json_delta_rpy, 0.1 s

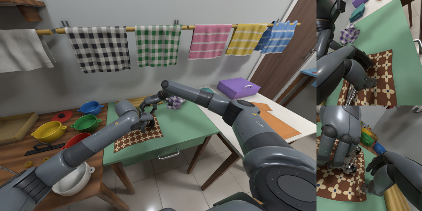R 654 -113 825, 6 27 -96, 24 93 27, 36, tips 17 20 124, 26 73 125, 6 73 124, -13 40 66. L 527 -82 812, -2 4 -100, -50 87 5, 37, tips 17 -20 123, 26 -73 125, 6 -74 125, -13 -40 67. Base. Head -17 40. Camera 132 -26 1320, 73 -23 -64, -30 -95 0

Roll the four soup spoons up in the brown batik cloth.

{"right": {"position": {"x": 0.2, "y": -0.1, "z": -1.1}, "rotation": {"roll": 0.2, "pitch": -0.1, "yaw": 0.1}}, "left": {"position": {"x": 0.0, "y": -1.0, "z": -3.2}, "rotation": {"roll": 0.1, "pitch": 0.0, "yaw": -0.1}, "grip": 0.39}}
